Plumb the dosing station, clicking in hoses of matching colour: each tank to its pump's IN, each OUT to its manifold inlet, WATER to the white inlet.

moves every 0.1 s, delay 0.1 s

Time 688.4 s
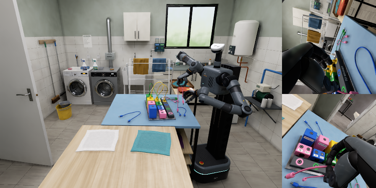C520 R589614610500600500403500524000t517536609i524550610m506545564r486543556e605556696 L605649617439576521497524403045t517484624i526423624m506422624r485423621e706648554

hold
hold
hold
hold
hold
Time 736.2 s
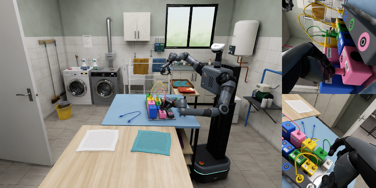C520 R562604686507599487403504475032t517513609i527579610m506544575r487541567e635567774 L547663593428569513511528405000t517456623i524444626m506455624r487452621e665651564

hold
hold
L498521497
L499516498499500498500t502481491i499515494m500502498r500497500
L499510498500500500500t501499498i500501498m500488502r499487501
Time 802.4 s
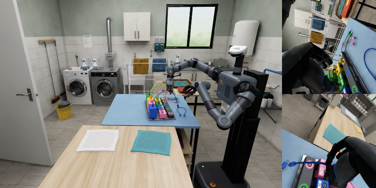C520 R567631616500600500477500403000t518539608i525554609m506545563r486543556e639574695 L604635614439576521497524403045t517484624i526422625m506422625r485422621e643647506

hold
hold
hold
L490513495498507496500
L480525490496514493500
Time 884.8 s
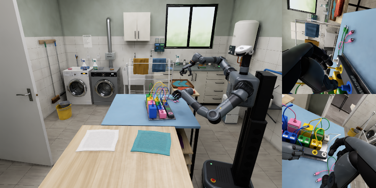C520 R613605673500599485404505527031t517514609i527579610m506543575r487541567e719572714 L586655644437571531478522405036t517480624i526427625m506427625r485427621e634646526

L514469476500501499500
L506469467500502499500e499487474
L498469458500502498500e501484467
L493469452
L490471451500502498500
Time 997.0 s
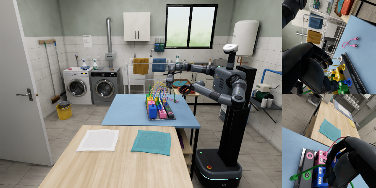C520 R569627630500600500467500406000t518536608i524551610m506545563r486543556e629591724 L601639631439577519498522403043t517483623i526424625m506423625r485423621e672616525

L501492492501500500500
L499497497
hold
R500500500
hold
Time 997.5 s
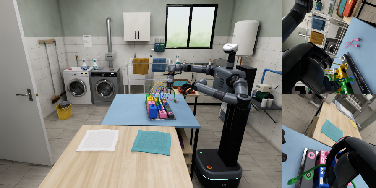C520 R570628630500600500469500405000t518536608i524551610m506545563r486543556e629592725 L602635626439576521497524403044t517484623i526423625m506423625r485423621e677613522

hold
hold
hold
hold
hold
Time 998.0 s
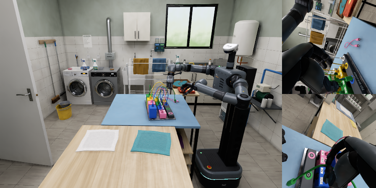C520 R570629630500600500469500405000t518536608i524551610m506545563r486543556e629592725 L602635626439576521497524403044t517484623i526423625m506423625r485423621e677613522

hold
hold
hold
hold
hold
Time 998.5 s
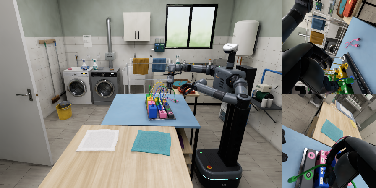C520 R570629630500600500469500405000t518536608i524551610m506545563r486543556e629592725 L602635626439576521497524403044t517484623i526423625m506423625r485423621e677613522

hold
hold
hold
hold
hold
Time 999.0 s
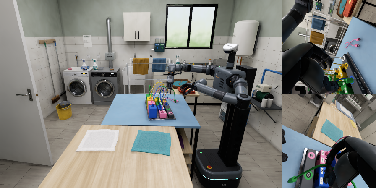C520 R570629630500600500469500405000t518536608i524551610m506545563r486543556e629592725 L602635626439576521497524403044t517484623i526423625m506423625r485423621e677613522

hold
hold
hold
hold
hold
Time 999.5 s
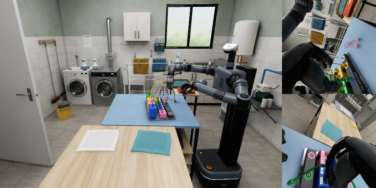C520 R570629630500600500469500405000t518536608i524551610m506545563r486543556e629592725 L602635626439576521497524403044t517484623i526423625m506423625r485423621e677613522

hold
hold
hold
hold
hold
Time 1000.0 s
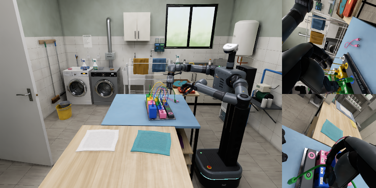C520 R570629630500600500469500405000t518536608i524551610m506545563r486543556e629592725 L602635626439576521497524403044t517484623i526423625m506423625r485423621e677613522

hold
hold
hold
hold
hold
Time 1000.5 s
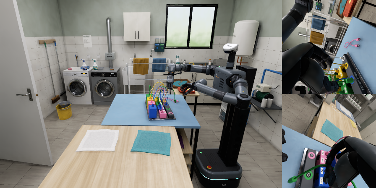C520 R570629630500600500469500405000t518536608i524551610m506545563r486543556e629592725 L602635626439576521497524403044t517484623i526423625m506423625r485423621e677613522

hold
hold
hold
hold
hold
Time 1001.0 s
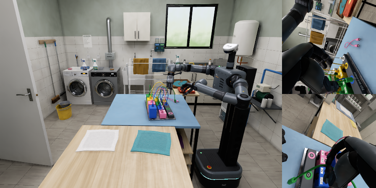C520 R570629630500600500469500405000t518536608i524551610m506545563r486543556e629592725 L602635626439576521497524403044t517484623i526423625m506423625r485423621e677613522

hold
L491511505500500497500
L483523511500500495500
L479528514500500494500
R499501501 L478527513500500494500
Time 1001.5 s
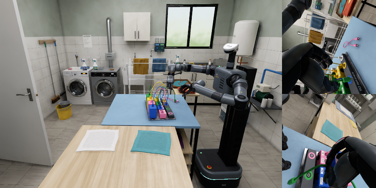C520 R570628630500600500469500405000t518536608i524551610m506545563r486543556e629592725 L599640629442579521498524403044t517484623i526423625m506423625r485423621e673617525

L479523510500500495500
L480519507500500497500t500497500i500503500m500503500r500503500
L480514503t500495500i500502500m500501500
L481510500t501489499i500506499m500503499r501506500
L484506498500499500500t500496500i500504500m500504500r500504500
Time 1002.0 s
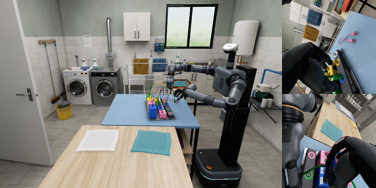C520 R570629630500600500469500405000t518536608i524551610m506545563r486543556e629592725 L588652633449583521499524403042t517482623i526424625m506424625r485424621e664625533

L489504499t500497500i500504500m500505500r500505500
L495501499i500503501
Lt500497500i500502500m500501500
Lt501487497i499507498m500503499
L500500500t500499500i500502500m500501500
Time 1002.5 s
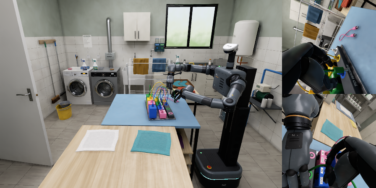C520 R570629630500600500469500405000t518536608i524551610m506545563r486543556e629592725 L582654633448583521500524403029t517475623i526430625m506429624r485431621e662626535

Lt500492498i500506499m500504499
Lt499507502i500497501m500500501
hold
hold
hold
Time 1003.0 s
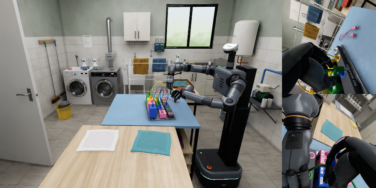C520 R570629630500600500469500405000t518536608i524551610m506545563r486543556e629592725 L582654633448583521500524403024t517473623i525433624m506431625r485431621e662627535

hold
hold
hold
L500500502t500499500i500501500m500501500r500501500
L500501502t500496500i500503500m500503500r500502500
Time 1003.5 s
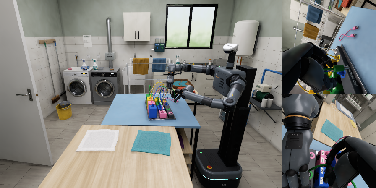C520 R570629630500600500469500405000t518536608i524551610m506545563r486543556e629592725 L582654633448583521500524403028t517475624i526431625m506431625r485431621e662627535

L500501502t500494500i500505500m500506500r500505500
Li500505500m500506500
Lt500495500i500505500m500506500r500505500
Lt500495500i500505500m500506500r500505500
Lt500495500i500505500m500506500r500505500
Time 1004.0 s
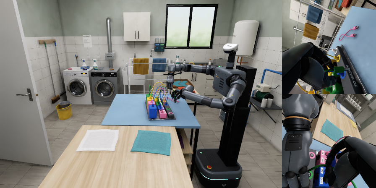C520 R570629630500600500469500405000t518536608i524551610m506545563r486543556e629592725 L582654634448583521500524403016t517469624i525437625m506437625r486436621e662627536

Lt500495500i500505500m500506500r500505500
Lt500495500i500505500m500506500r500505500
Lt500495500i499505500m500506500r500505500
Lt500495500i499506500m500506500r500505500
Lt500494499i500501499m500506499r500505500
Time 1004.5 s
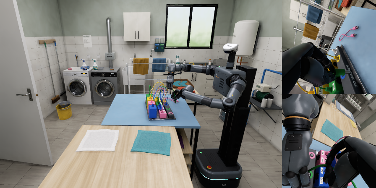C520 R570629630500600500469500405000t518536608i524551610m506545563r486543556e629592725 L582654634448583521500524403001t517463624i524444625m506447625r487444621e662627536

Lt500493499i500500499r500505500
Lt500492499r500505500
Lt501493498i499508499r500504500
Lt501492497i499509498m500503498
Lt501491497i499510498
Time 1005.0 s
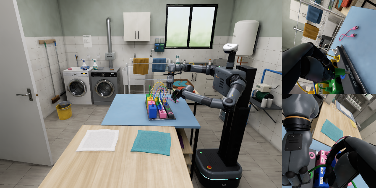C520 R570629630500600500469500405000t518536608i524551610m506545563r486543556e629592725 L582654634448583521500524403000t516459625i524443626m506450625r487451621e662627536

Lm500504499
hold
Lm500503499
hold
Rt501507496i500495495m500499503r500499502
Rt500497499i501507498m500498507r500499505
